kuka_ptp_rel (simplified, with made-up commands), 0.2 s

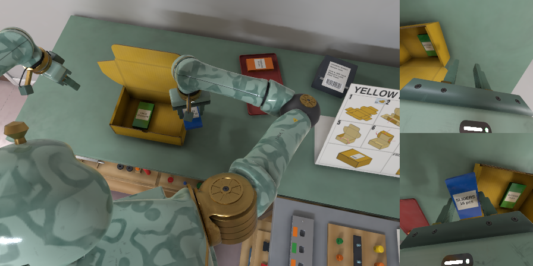R joints 71 59 -68 120 117 -117 102, 418 -268 118, -1 1 -100, 10 99 1, 54. L joints 102 18 -98 67 127 -86 24, 604 65 172, 6 -24 -97, 75 66 -11, 35. Torso joints 303. Base. Camera 15 -166 903, 38 -13 -92, -31 -95 0

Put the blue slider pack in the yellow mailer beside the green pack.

R: PTP_REL {A1 2.98, A2 -6.20, A3 -2.72, A4 -4.55, A5 0.08, A6 -0.48, A7 10.50}
R: GRIP(41.0)
L: PTP_REL {A1 -0.01, A2 -0.03, A3 0.00, A4 -0.05, A5 0.01, A6 -0.01, A7 -0.02}
